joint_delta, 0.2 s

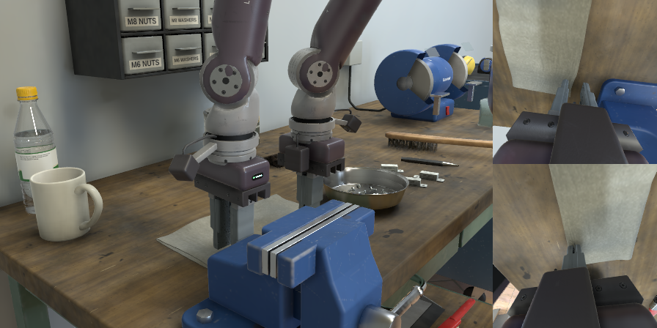R joints -49 66 12 71 -2 31 -38, 378 175 17, 2 -1 -100, 100 -3 2, 2. L joints 29 38 42 89 8 11 -130, 378 357 29, 4 -1 -100, -100 8 -4, 26. Torso joints 865. Camera -42 782 319, 65 -71 -29, -74 -67 -2

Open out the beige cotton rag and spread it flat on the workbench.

R500505501498500499500499 L504502510491521495456500
